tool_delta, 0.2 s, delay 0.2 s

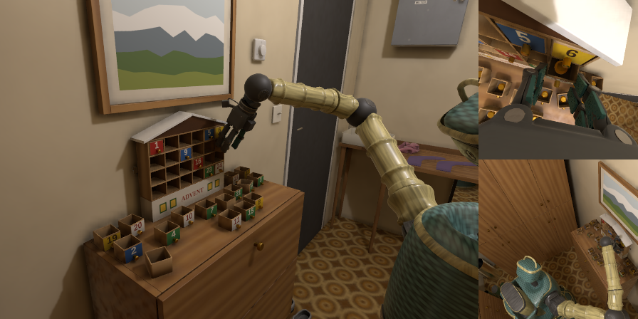R -32 271 995, -40 87 30, 59 0 81, 49. Camera 468, 1 32 95, 100 -3 0

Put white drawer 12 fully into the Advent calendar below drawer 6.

R505499504500500500488
